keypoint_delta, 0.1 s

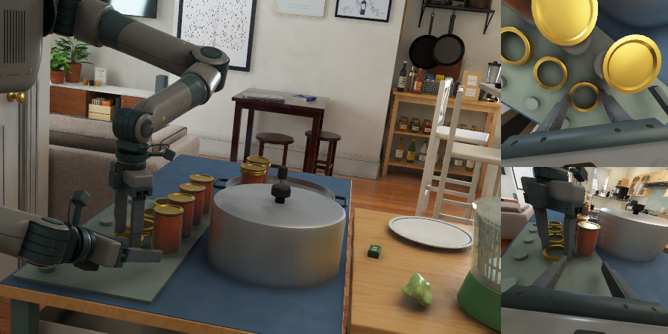R -183 493 1120, 48 34 81, 86 0 -51, 86. L -226 511 1218, 0 100 0, 57 0 -82, 73. Base. Camera 535, 3 25 97, 99 -10 0

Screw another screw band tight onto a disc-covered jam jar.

R500500500 L500499500496500504503500495 B500500500
